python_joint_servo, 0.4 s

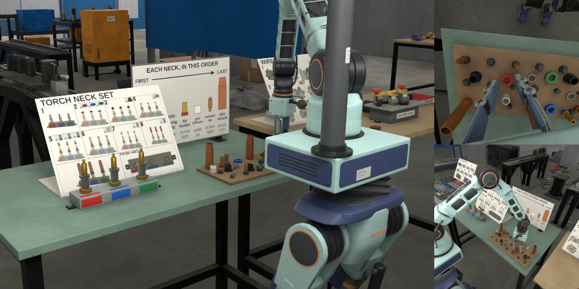R joints 25 46 -8 102 10 33 -59, 457 -257 51, 0 0 -100, -34 94 0, 39. Torso joints 430. Base. Camera -822 1045 586, 75 -60 -28, -62 -78 0
arm.servo_j([0.431, 0.811, -0.141, 1.776, 0.183, 0.569, -1.035])
arm.gripper.move(0.039)
torso.move(0.430)
base.move(0.000, 0.000, 0.000)

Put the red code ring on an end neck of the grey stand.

arm.servo_j([0.435, 0.843, -0.134, 1.769, 0.186, 0.543, -1.035])
